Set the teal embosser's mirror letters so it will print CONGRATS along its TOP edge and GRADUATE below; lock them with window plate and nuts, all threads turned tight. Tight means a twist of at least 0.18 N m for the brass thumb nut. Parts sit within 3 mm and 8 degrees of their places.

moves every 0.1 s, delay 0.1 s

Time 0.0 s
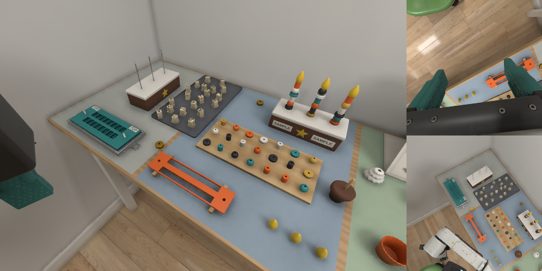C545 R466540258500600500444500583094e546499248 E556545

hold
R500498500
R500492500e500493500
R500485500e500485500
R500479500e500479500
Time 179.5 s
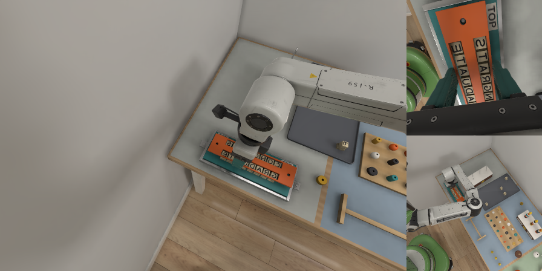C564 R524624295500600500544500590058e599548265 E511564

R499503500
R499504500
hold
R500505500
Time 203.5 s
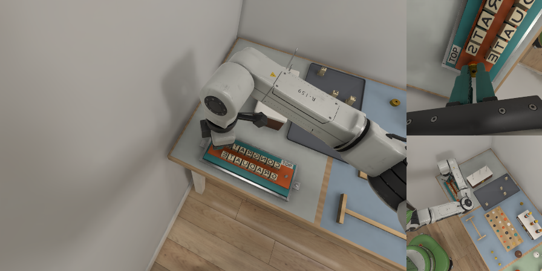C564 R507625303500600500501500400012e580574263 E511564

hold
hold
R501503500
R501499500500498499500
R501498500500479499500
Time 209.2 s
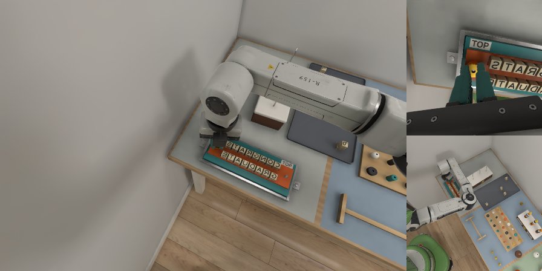C564 R507625303500600500596500472012e583562270 E511564

R500509501500557500500
R500509501500557500500
R501509501500557500500
R501509501500558500500e492526486
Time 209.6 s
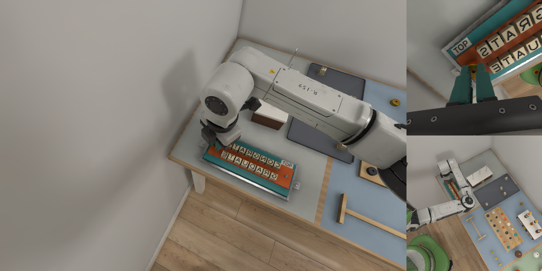C564 R507625303500600500545500411012e581569266 E511564

R501509501500554499500e491526486
R501509501500535499500e494517490
hold
hold
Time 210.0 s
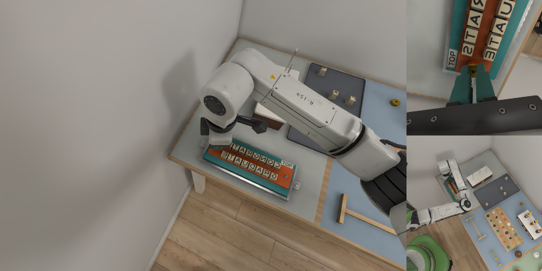C564 R507625303500600500496500400012e579576263 E511564

hold
R502504501
R502499501500498500500
R501498501500479500500
R500498500500457500500
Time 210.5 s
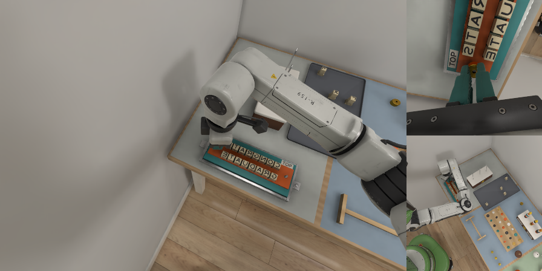C564 R508624303500600500509500400012e580574263 E511564

R500499500500447500500
R501500500500445500500
R500500500500445500500
R500500499500445500500
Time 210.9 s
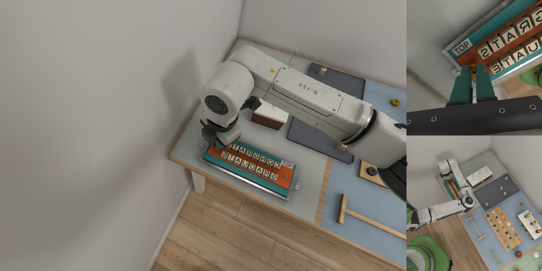C564 R508624303500600500577500437012e582565268 E511564

R500500499500444500500e503485507
R500499500500444500500
R500499500499445500500
R500500500499445500500
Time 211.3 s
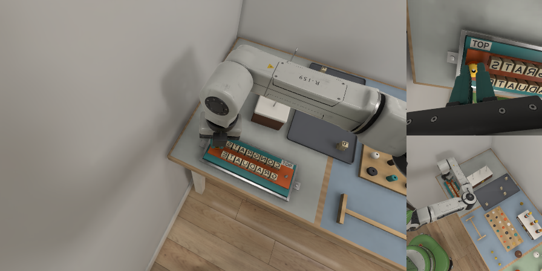C564 R508624303501600500599499513012e583558271 E511564

R500500500500445501500
R500500500500448501500
R501505500500467500500
R500510500500491500500
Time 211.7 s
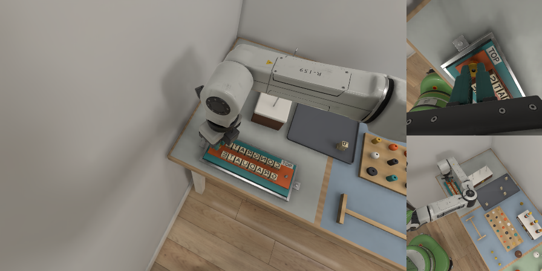C564 R508625303500600500568500573012e583552274 E511564

R500509500500521500500e499514495
R500509500500544500500e499521492
R500509500500555500500
R500509500500557500500
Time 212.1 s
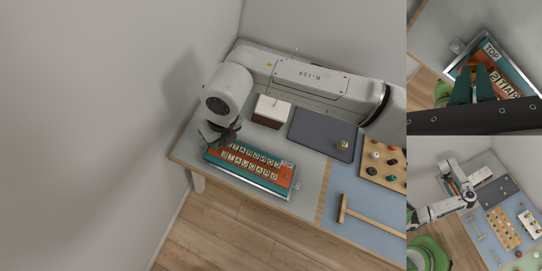C564 R507625303500600500595500532012e583557272 E511564

R500509500500557500500
R500509500500557500500
R501509501500557500500e496525488
R501509501500557500500
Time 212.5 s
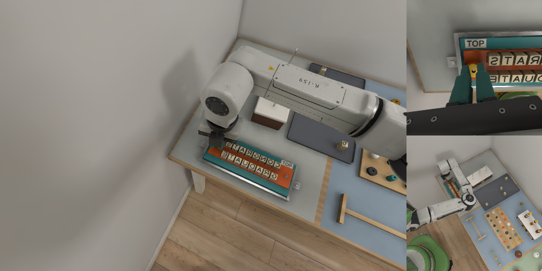C564 R507625303500600500588500452012e583564268 E511564

R501509501500557500500
R501509501500557499500
R501509501500557499500
R501509501500554500500
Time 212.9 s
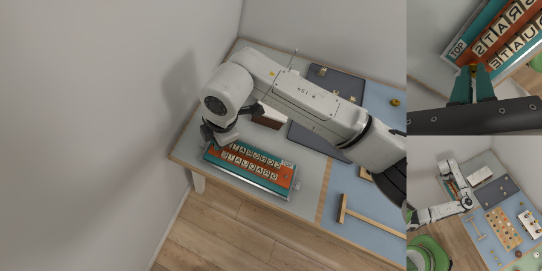C564 R507625303500600500526500403012e580572265 E511564

R501509501500535500500
hold
hold
R502509500
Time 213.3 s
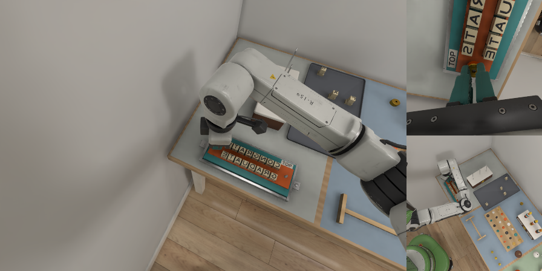C564 R507625303500600500496500400012e579575263 E511564

hold
R502504500
R502500500500498499500
R502499500500479500500
R501498500500458500500
R500499501500447500500e505483509
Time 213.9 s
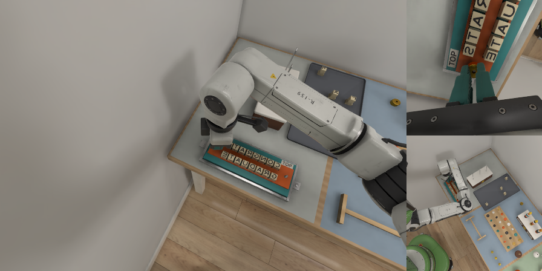C564 R508624303500600500517500402012e581572265 E511564

R499500500500445500500
R500500500500445500500
R500499500500444500500
R500499500500444500500
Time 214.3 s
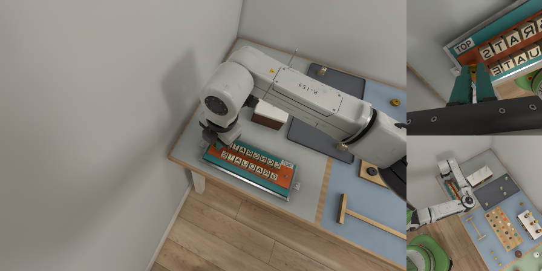C564 R508624303500600500583500445012e582564269 E511564

R500500500499445500500
R500500500499445500500e502486506
R500500500500445501500
R500499499500444501500
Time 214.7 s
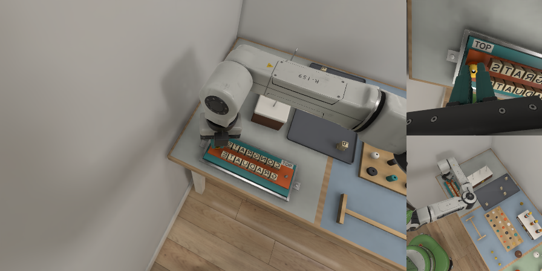C564 R508624303500600500597500523012e583557272 E511564

R500500499500448500500
R500505500500467500500
R500509500500492500500
R500509500500521500500
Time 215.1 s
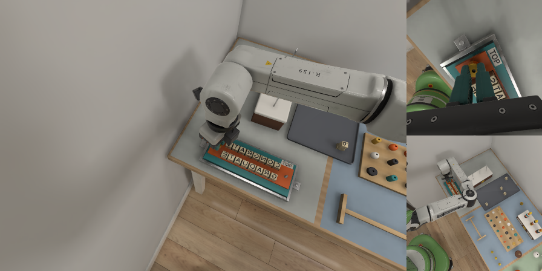C564 R507625303500600500567500574012e583553274 E511564

R501509500500544500500e499520492
R501510500500554500500
R501510500500557500500
R500510500500557500500
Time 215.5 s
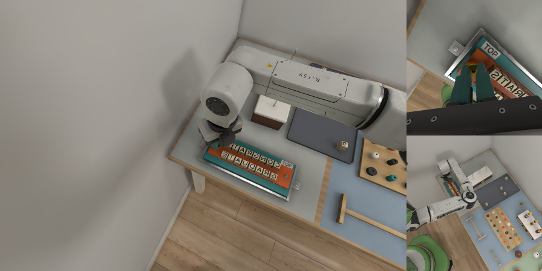C564 R507625303500600500598500522012e583559271 E511564

R500510500500557500500
R501510501500557500500
R501510501500557500500e495526488
R501510501500557500500e494527487
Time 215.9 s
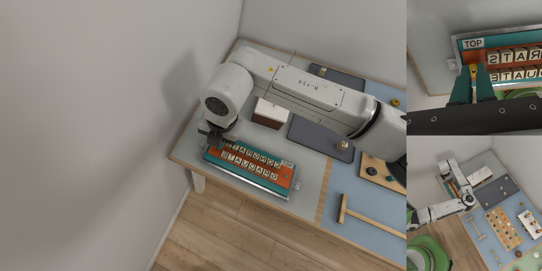C564 R507625303500600500583500444012e582567267 E511564

R501510501500558500500e493525487
R501510501500558500500e492524486
R501510501500553500500e492523487
R501510501500534499500
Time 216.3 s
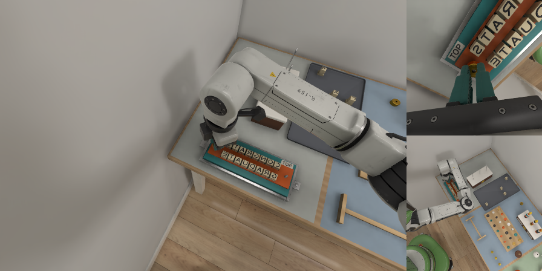C564 R507625303500600500516500401012e579575263 E511564

R502510500500514499500
R502510500500504500500
hold
R502509500
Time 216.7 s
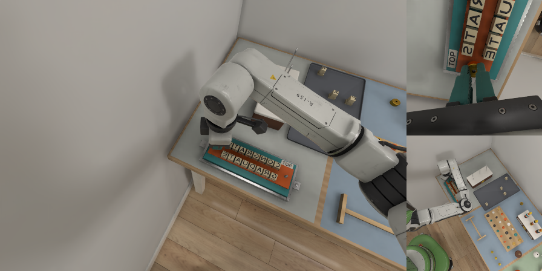C564 R507625303500600500496500400012e579576262 E511564

R502504500
R502500500500497499500
R502499500500478499500
R501499500500458500500
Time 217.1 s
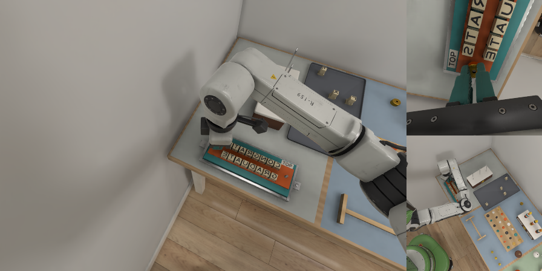C564 R508625303500600500509500400012e579574263 E511564

R500499500500448500500
R500499500500445500500
R500499500499444500500
R500500500499444500500e504483508
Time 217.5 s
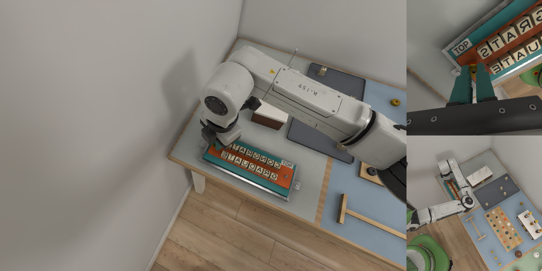C564 R508624303501600500578499437012e582566268 E511564

R500500500500445500500
R500500500500445501500
R500500500500445501500
R500500500500445500500
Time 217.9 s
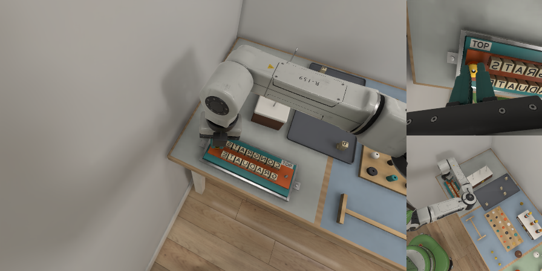C564 R508625303500600500600500503012e583560270 E511564

R500499500500444500500e500486506
R500500500500448500500
R500506500500467500500
R500509500500492500500
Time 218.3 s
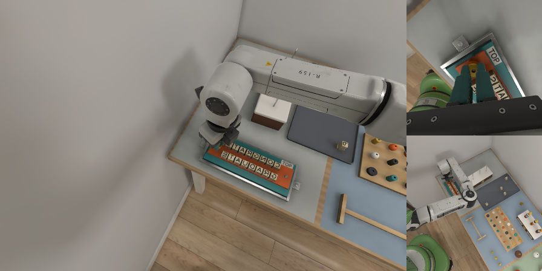C564 R507625303501600500568499573012e583553273 E511564

R500510500500521500500
R501510500500544500500
R501510500500554500500
R500510500500557500500e498524490
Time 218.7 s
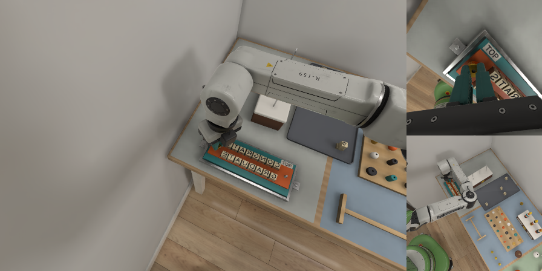C564 R508625303500600500595500532012e583557272 E511564

R500510500500557500500e497525489
R500510500500557500500e496524489
R500510500500557500500e495524489
R500510501500557500500e495524489
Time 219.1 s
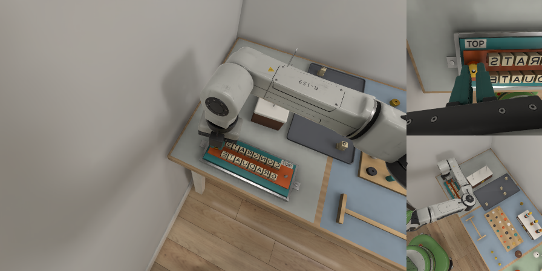C564 R507625303500600500588500453012e582565268 E511564

R501510501500557500500e494524488
R501510501500557500500e493525487
R501510501500558500500
R501510501500554500500
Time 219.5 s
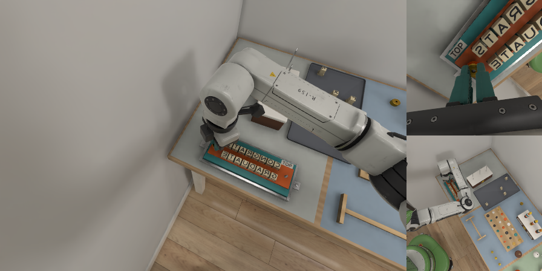C564 R507625303500600500525500403012e580574264 E511564

R501510501500535499500
hold
hold
hold
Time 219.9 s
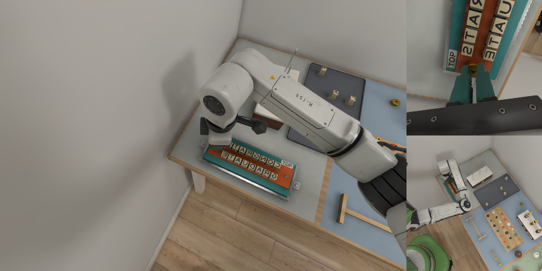C564 R507625303500600500496500400012e578576262 E511564

R502504501
R502500501500498500500
R502499501500479500500
R501499500500458500500
R500499500500447500500
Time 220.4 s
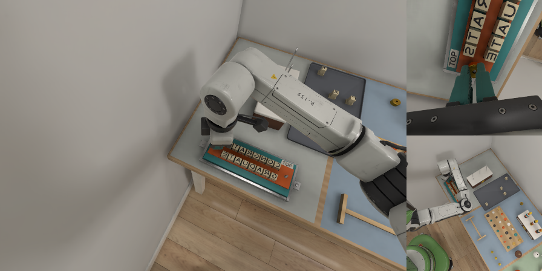C564 R508625303500600500509500400012e579575263 E511564

R500499500500444500500
R500499500500444500500
R500500500500445500500e504484507
R500500500500445500500
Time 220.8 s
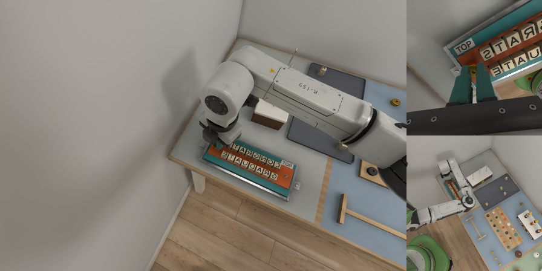C564 R508624303500600500584500445012e582564268 E511564

R500500499499445500500
R500500500500445500500
R500500500500444501500
R500499500500444501500e501486506
